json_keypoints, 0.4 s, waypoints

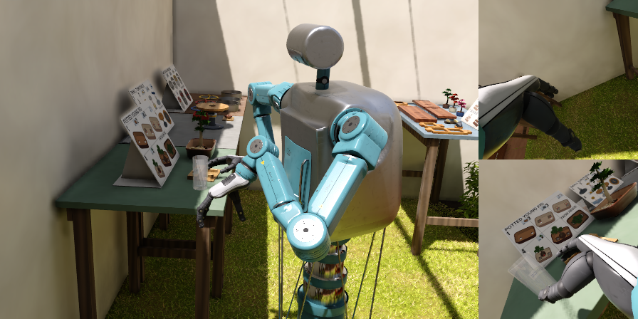R 262 -471 70, 92 34 -18, 34 -94 -1, 77, tips 15 1 124, 21 92 126, 4 93 125. L 395 109 121, 0 0 -100, -100 0 0, 96, tips 15 12 123, 21 -106 124, 4 -106 125. Base. Camera 722 1282 678, -29 -91 -30, -96 29 4
{"right": {"points": [151.4, -512.0, 91.2, 245.7, -426.0, 70.2, 278.9, -516.8, 69.5], "thumb": [15.3, 0.7, 124.4], "index": [21.2, 92.3, 125.6], "middle": [4.0, 92.6, 125.4]}, "left": {"points": [395.1, 108.8, 240.5, 336.8, 108.7, 120.7, 452.8, 108.8, 120.4], "thumb": [15.2, 12.0, 123.1], "index": [21.2, -105.7, 124.2], "middle": [4.1, -106.2, 125.3]}, "base": [0.0, 0.0, 0.000]}

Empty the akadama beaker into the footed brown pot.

{"right": {"points": [122.2, -522.4, 122.5, 216.9, -436.5, 102.2, 249.8, -528.1, 101.1], "thumb": [15.4, 0.9, 124.4], "index": [21.1, 93.2, 125.5], "middle": [4.0, 92.8, 125.4]}, "left": {"points": [394.6, 109.1, 240.1, 336.6, 109.1, 120.1, 452.6, 109.1, 120.0]}, "base": [-0.2, -0.1, 0.000]}
